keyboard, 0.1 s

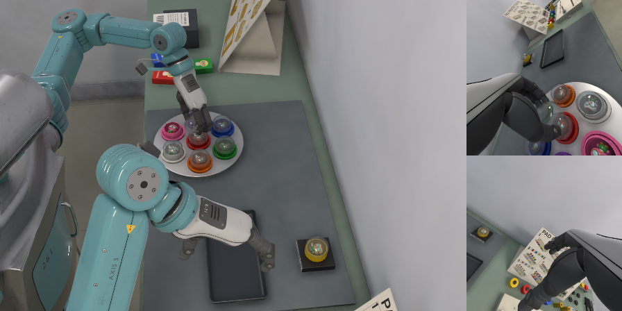R -14 666 393, 0 100 0, 100 0 -7, 96, tips 15 -12 123, 21 106 124, 4 106 125. L -103 945 946, 1 100 0, -62 0 79, 45, tips 15 -16 124, 21 -76 125, 4 -76 125. Base. Camera 1896, 0 75 66, 100 0 0

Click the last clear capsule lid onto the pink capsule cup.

L> a16 f4 w11 x15
